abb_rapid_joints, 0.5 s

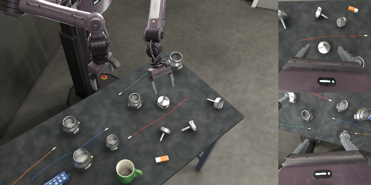R joints -15 126 14 118 -69 28 133, 403 -362 302, 0 0 -100, 0 -100 0, 110. L joints 93 -5 -123 69 -35 -13 137, 605 -132 118, 50 -29 -82, -50 -86 0, 95. Torso joints 811. Base. Camera 909 -920 1201, -30 52 -80, 85 52 2
T_ROB_R: MoveAbsJ [-14.5,125.9,13.8,118.4,-68.7,28.1,132.8], vmax, fine, tool0;
T_ROB_R: g_MoveTo 110.0;
T_ROB_L: MoveAbsJ [92.5,-4.7,-123.0,69.4,-35.2,-12.7,137.1], vmax, fine, tool0;
T_ROB_L: g_MoveTo 95.0;
Set_torso [811.0];
Set_base [0.0,0.0,0.0];

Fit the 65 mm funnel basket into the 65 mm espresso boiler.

T_ROB_R: MoveAbsJ [-14.5,125.8,13.8,118.4,-68.7,28.1,132.8], vmax, fine, tool0;
T_ROB_L: MoveAbsJ [82.6,-7.7,-121.6,58.0,-33.3,-13.8,129.3], vmax, fine, tool0;
